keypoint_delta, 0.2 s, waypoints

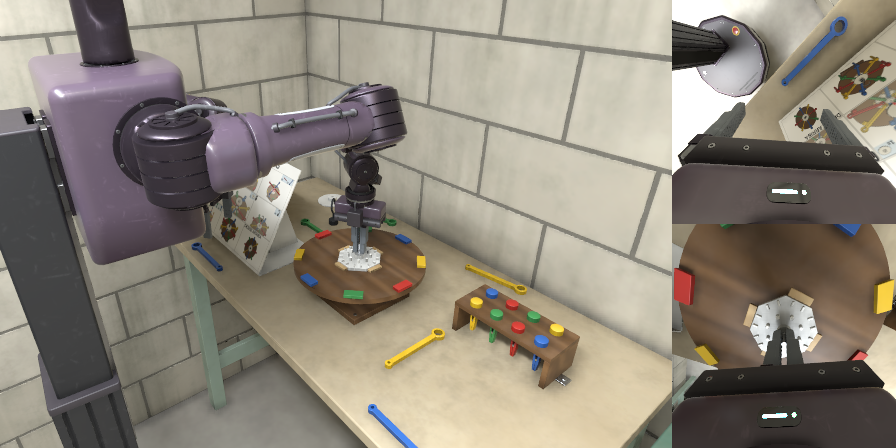R 51 608 1013, 0 100 0, 93 0 -38, 6. L -311 598 1124, -1 100 -3, 23 3 97, 110. Base. Camera 743, 0 47 88, 100 1 0

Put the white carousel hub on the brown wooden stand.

R500501500506500497494500502 L504507486528498491470500512 B500500500
